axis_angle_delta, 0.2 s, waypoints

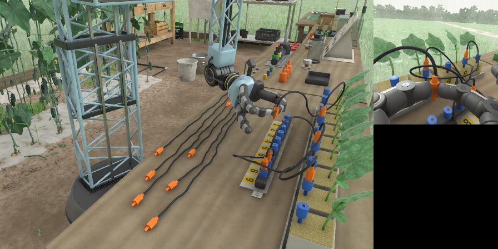R 796 73 151, 97 -22 -13, -22 -97 0, 5, tips 0 -17 158, 30 95 176, 0 12 160, -30 96 176. Base. Camera 1194 -622 495, -66 60 -45, 67 74 1

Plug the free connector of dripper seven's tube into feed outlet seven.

position: 2.8 -3.9 -2.5; rotation: -0.06 -0.60 0.80 6.7; gripper: 0.0; thumb: 0.0 1.8 -1.2; index: 0.0 0.0 0.0; middle: 0.0 -2.9 -2.2; ring: 0.0 0.0 0.0
base: 0.0 0.0 0.0
